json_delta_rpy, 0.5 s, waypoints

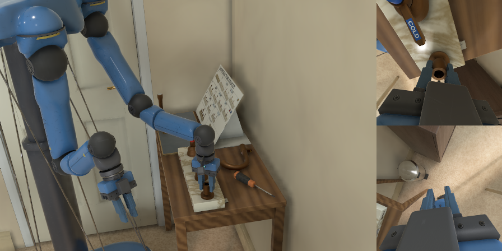R 331 -426 232, 29 -24 -93, -64 -77 0, 24. L 530 -78 83, 1 1 -100, 96 -29 0, 30. Base. Camera 654 -1325 1009, -13 88 -47, 99 12 -6

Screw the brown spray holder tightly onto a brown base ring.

{"right": {"position": {"x": -0.4, "y": 0.0, "z": 0.1}}, "left": {"position": {"x": -1.8, "y": -0.5, "z": -0.3}, "rotation": {"roll": 0.0, "pitch": 0.1, "yaw": -67.8}, "grip": 0.23}}
